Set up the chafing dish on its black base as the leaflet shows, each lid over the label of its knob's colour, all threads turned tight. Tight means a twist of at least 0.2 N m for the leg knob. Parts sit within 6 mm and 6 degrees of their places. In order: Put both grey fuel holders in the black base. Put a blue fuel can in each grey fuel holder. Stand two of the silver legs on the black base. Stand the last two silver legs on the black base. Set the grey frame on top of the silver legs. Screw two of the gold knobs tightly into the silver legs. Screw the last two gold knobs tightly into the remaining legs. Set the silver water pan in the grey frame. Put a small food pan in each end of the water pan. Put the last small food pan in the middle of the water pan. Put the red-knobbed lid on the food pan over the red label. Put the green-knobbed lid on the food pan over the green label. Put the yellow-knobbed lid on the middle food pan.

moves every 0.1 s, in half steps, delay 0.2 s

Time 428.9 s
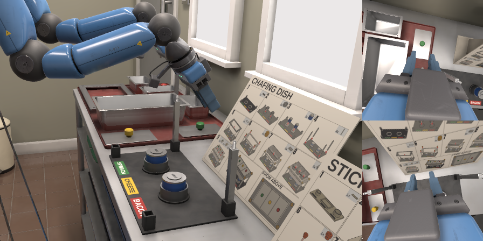C518 R523565492554582519534500406034e414539478 L505562579553582518534499406034e395529574

R478500598 L500498506
R482502577
R487504553
R494504526
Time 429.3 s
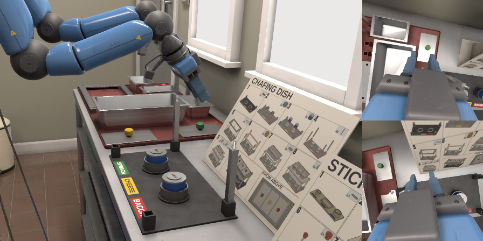C518 R518565512553582519534500406034e412539483 L505562584554582518534499406034e395529575

L500500500
hold
hold
hold
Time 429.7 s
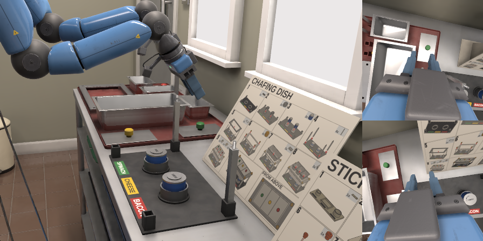C518 R517566519553582519534500406034e412539485 L505561584554582519534499406034e395529575

hold
B501503500
B503511500
B507524500
B511536500
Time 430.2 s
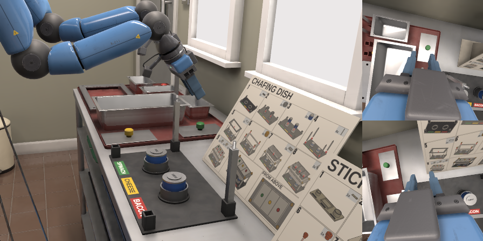C518 R517566519553582520534500406034e412539487 L505561584554582519534500406034e395529577

B514546500
B516553500
B517559500
B518560500
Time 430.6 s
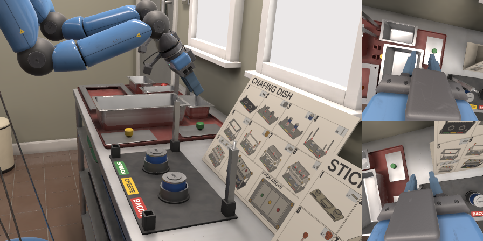C518 R516566537553582520534500406034e410539506 L504561602554582519534500406034e394529597

B517558500
B516554500
B514548500
B511539500
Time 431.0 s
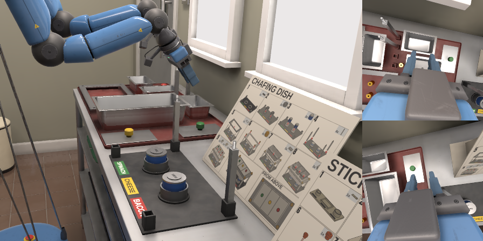C518 R514566562553582519534500406034e409539528 L503562627554582519534499406034e393529618

B508529500
B505517500
hold
hold
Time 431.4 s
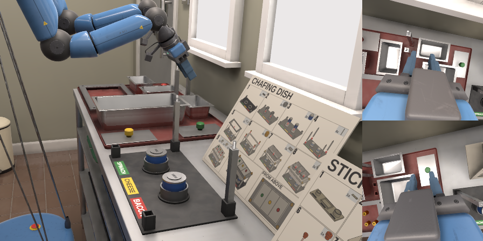C518 R513566583553583519534500406034e408539548 L501562648554582518534499406034e391529638

hold
hold
hold
hold
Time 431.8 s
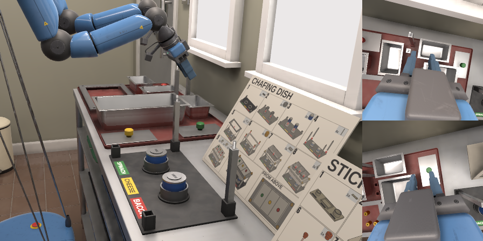C518 R513566581553582520534500406034e408539547 L501561646554582519534500406034e391529638

R494498533 L501498528 B500500500
R487498557 L504494546
R483498579 L505490565
R479498595 L505488580
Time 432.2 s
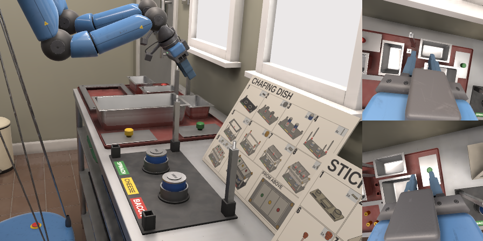C518 R512566584553582519534500406034e408539548 L501561649554582519534499406034e392529639

R477496607 L506488593
R476498609 L507488595
R478496609 L507488595
R476498605 L506488593
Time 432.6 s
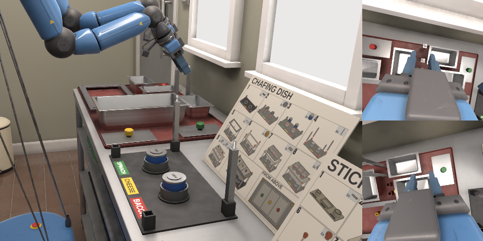C518 R508566604553582519534500406034e409537555 L503559665554582519534499406034e394527646

R476496603 L506486588
R478496604 L506486582
R478496604 L505490565501498502500
R477498602 L503494544
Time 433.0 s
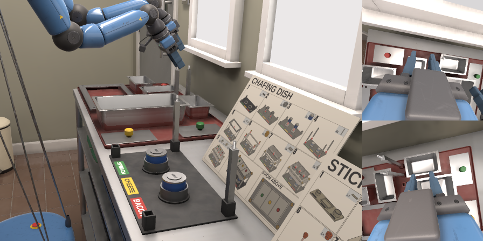C518 R503565631553582519534500406034e412532570 L505556688554582519534499406034e398522657

R480502593 L501496523
R482506577
R489518546
R496526517
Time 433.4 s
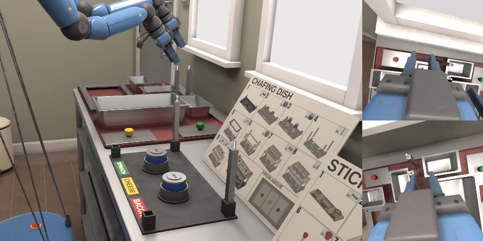C518 R498566652553583519534500406034e415524582 L505555697553583519534500406034e400520660

R498518501
R499506498
hold
hold
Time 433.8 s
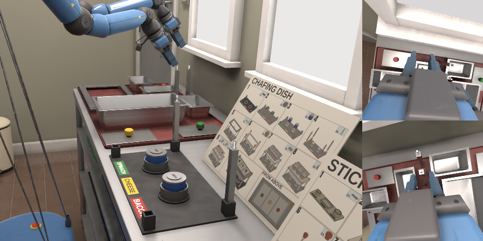C518 R497570656553582519534500406034e415523583 L505555697553583519534500406034e400520660

hold
hold
R511512506
R525526513
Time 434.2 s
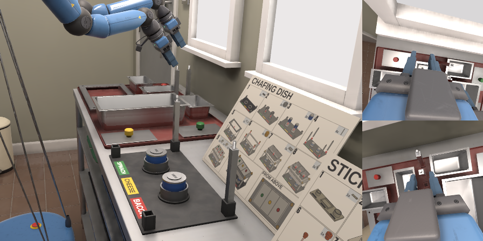C518 R497570657553582519534500406034e415523583 L505555697553583519534500406034e400520660

R528532515
R521536513
R511536506
R503528501
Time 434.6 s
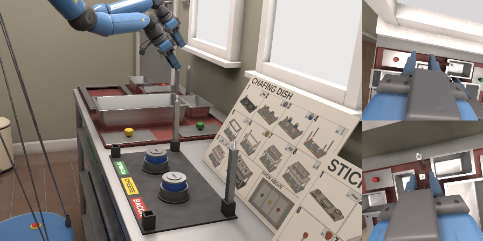C518 R501575659553582519534500406034e418519587 L505555696553583519534500406034e400520660

R500516500
hold
hold
R499500498500500500473
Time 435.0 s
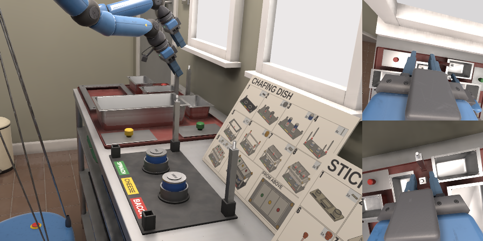C518 R503581660553582519534500406034e421516589 L505555697553583519534500406034e400520660

hold
hold
hold
hold
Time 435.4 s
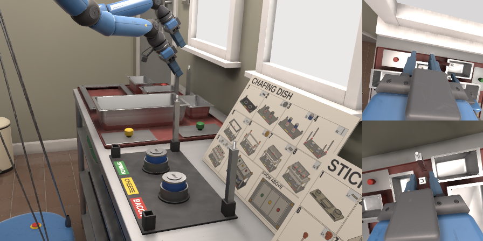C518 R503581660553582519534500406030e421516589 L505555697553583519534500406034e400520660

hold
R498496501
R498480501
R500462500
R500448500
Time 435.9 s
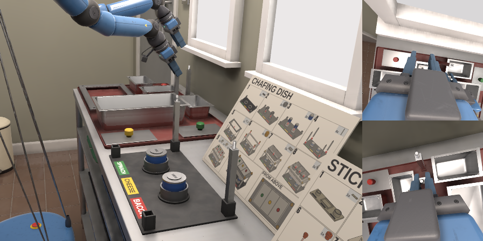C518 R503581660553582519534500406015e420516588 L505555697553583519534500406034e400520660

R500442496
R508446477
R518456454 L498500496
R526470431 L503506477
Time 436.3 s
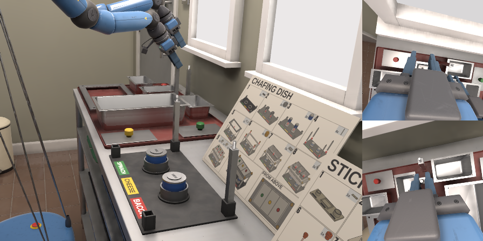C518 R503571659553582520534500406015e420518587 L505555697553583519534500406034e400520660

R530486416 L506512452
R534492408 L509520427
R534490408 L511524411
R532490411 L510526405
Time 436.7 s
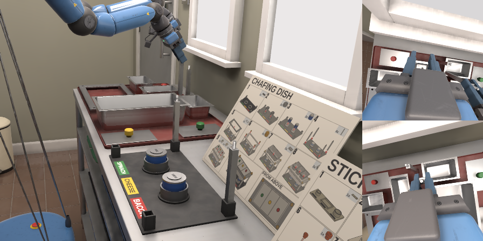C518 R509564643553583520534500406015e419525576 L506557690553583519535500406034e399522655

R530492416 L511526407
R523494434 L510528420499498498500
R515494457 L506528437
R508498477 L503532464500500500500
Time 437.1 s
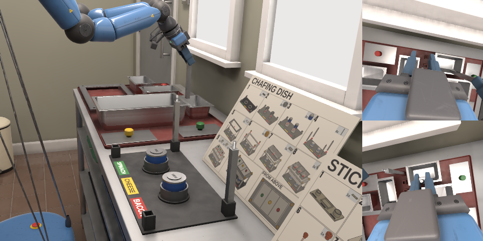C518 R516563624553582520534500406015e420529567 L509563669553583519535500406034e399523646

L501530487
L499520498
hold
hold
